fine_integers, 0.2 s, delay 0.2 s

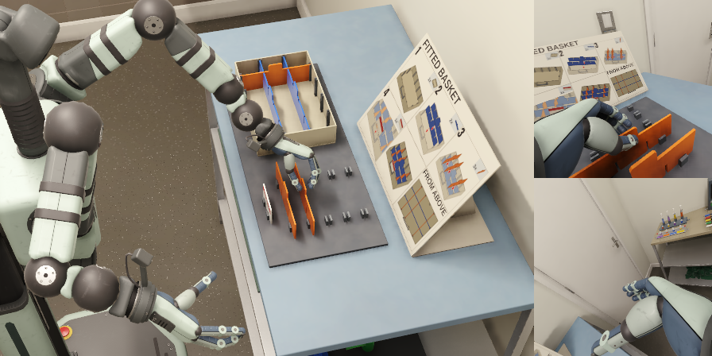R 316 -454 365, 92 30 -26, 20 -92 -34, 81, tips 13 -10 103, 18 89 104, 3 90 105, -11 90 102. L 584 -24 79, 1 -60 -80, -98 14 -11, 13, tips 13 -28 105, 18 -54 106, 3 -52 105, -11 -53 102. Base. Camera 226 -1112 1432, 16 63 -76, 96 -27 -2
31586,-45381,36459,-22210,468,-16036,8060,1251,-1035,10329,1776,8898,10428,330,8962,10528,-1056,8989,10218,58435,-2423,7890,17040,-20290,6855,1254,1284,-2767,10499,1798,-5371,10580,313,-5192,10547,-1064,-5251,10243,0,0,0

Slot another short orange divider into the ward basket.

31536,-45368,36479,-22213,465,-16037,8060,1251,-1032,10330,1776,8897,10428,329,8961,10529,-1056,8988,10219,58424,-2602,7534,17017,-20301,6938,0,1290,-3647,10502,1798,-4356,10592,313,-4356,10549,-1066,-4285,10248,-1,16,-2
